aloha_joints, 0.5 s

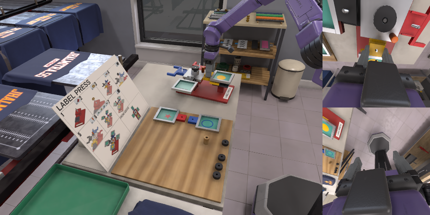R joints 128 20 89 101 89 115 -136, 359 11 389, 0 0 -100, 0 -100 0, 94. L joints 128 -11 -29 95 56 -54 14, 516 367 113, 0 0 -100, 68 -74 0, 39. Torso joints 767. Base. Camera -416 963 693, 76 -27 -59, -35 -93 -4
[2.225, -0.185, -0.507, 1.661, 0.982, -0.942, 0.246, 0.42, 2.235, 0.343, 1.548, 1.770, 1.558, 2.011, -2.366, 1.00, 0.767, 0.000, 0.000, 0.000]

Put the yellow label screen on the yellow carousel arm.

[2.200, -0.175, -0.501, 1.647, 0.982, -0.924, 0.240, 0.31, 2.235, 0.341, 1.546, 1.767, 1.558, 2.011, -2.367, 1.00, 0.767, 0.000, 0.000, 0.000]
